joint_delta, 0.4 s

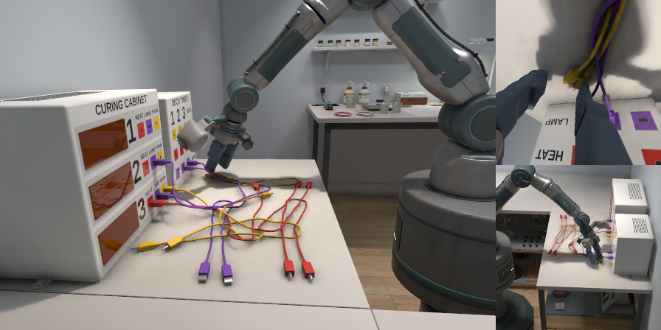R joints -18 36 100 -29 20 53, 681 172 32, 47 -2 -88, 15 99 6, 45. Torso joints 38. Base. Camera 164 904 314, 45 -84 -30, -88 -47 -3

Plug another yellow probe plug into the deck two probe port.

R488505507475493535500 B500500500
